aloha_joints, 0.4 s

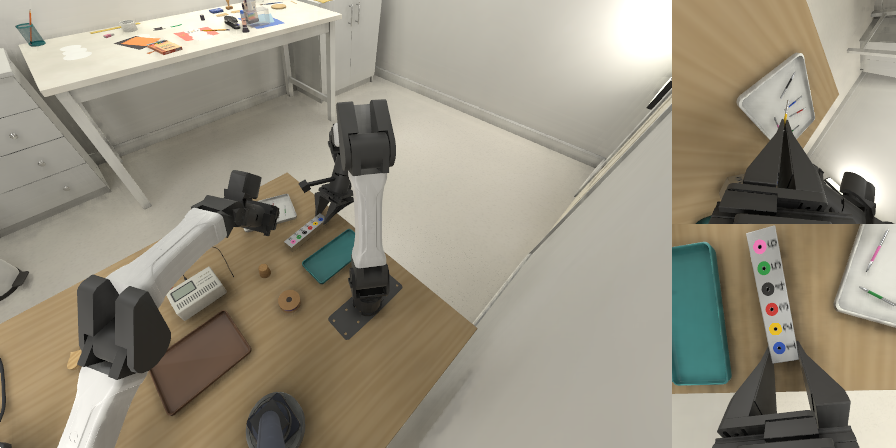R joints -34 26 104 66 73 48, 331 -384 819, -6 39 -92, 99 11 -2, 32. L joints 58 62 41 38 93 -91, 452 -234 851, 38 -51 -77, 39 -66 64, 2. Camera -103 -52 1441, 48 -43 -77, -67 -74 0
[1.019, 1.075, 0.713, 0.659, 1.629, -1.589, 0.03, -0.590, 0.459, 1.812, 1.152, 1.273, 0.833, 0.43]

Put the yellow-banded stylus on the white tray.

[1.007, 1.075, 0.754, 0.626, 1.641, -1.721, 0.00, -0.590, 0.459, 1.812, 1.152, 1.273, 0.833, 0.29]
